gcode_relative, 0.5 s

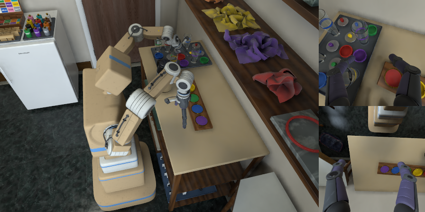R 367 -180 307, 0 0 -100, 0 100 0, 126, tips 0 -74 146, 0 74 147. L 622 457 170, 60 24 -76, 38 -92 1, 84, tips 0 51 146, 0 -50 147. Base. Camera 94 -825 1205, 16 62 -77, 97 -22 2

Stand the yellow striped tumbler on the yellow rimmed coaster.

T1 G91 G1 X-0.4 Y0.4 Z0.2
T2 G91 G1 X-69.2 Y59.3 Z-13.3 A-0.9 B2.4 C0.1 S83.9
